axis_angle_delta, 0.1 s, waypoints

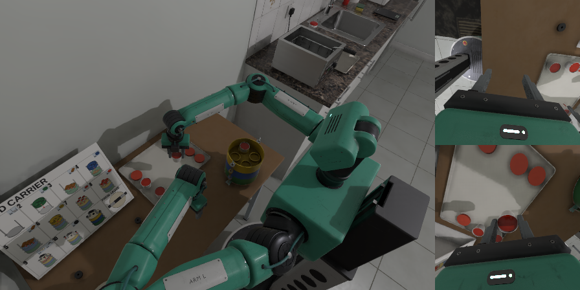R 598 109 135, 1 1 -100, -74 -67 -1, 45. L 365 260 178, 0 0 -100, 100 -5 0, 71. Base. Camera 93 538 1034, 36 -52 -78, -76 -65 8

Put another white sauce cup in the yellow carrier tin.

right position: -6.1 -4.3 3.2; rotation: 0.29 0.55 0.78 0.8; gripper: 4.2
left position: 0.0 -0.1 0.0; rotation: 0.09 -0.87 -0.49 0.2
base: 0.1 -0.1 0.0
